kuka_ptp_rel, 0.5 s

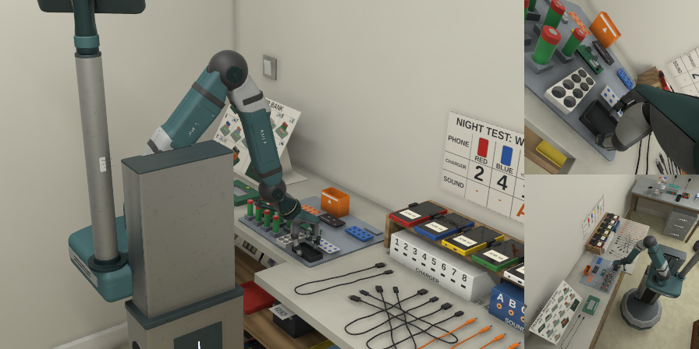R joints 102 31 135 -24 -15, -27 -435 26, -16 0 -99, 0 -100 0, 27, tips 15 18 124, 15 75 126, 6 44 68. Torso joints 665. Base. Camera -1366 656 960, 76 -53 -38, -57 -82 0

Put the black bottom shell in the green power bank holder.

PTP_REL {A1 -0.05, A2 -6.36, A3 -0.16, A4 6.52, A5 0.04}
GRIP(12.2)
SET_middle({middle_x 0.0, middle_y 0.1, middle_z -3.2})
